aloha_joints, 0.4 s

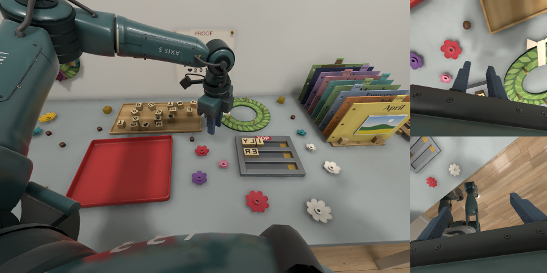R joints -6 131 38 112 -41 96 -139, 318 -269 1134, 0 0 -100, 0 -100 0, 110. L joints 106 32 -115 92 -77 73 -46, 497 149 863, 1 0 -100, 98 -19 0, 30. Torso joints 308. Base. Head 21 46. Camera 105 29 1238, 65 25 -71, 36 -93 0
[1.852, 0.550, -2.008, 1.603, -1.336, 1.282, -0.800, 0.27, -0.097, 2.290, 0.657, 1.952, -0.714, 1.680, -2.424, 1.00, 0.308, 0.000, 0.000, 0.000, 0.368, 0.796]

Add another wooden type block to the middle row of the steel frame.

[1.823, 0.762, -1.990, 1.523, -1.371, 1.345, -1.526, 0.27, -0.097, 2.291, 0.658, 1.951, -0.714, 1.681, -2.424, 1.00, 0.308, 0.000, 0.000, 0.000, 0.365, 0.795]
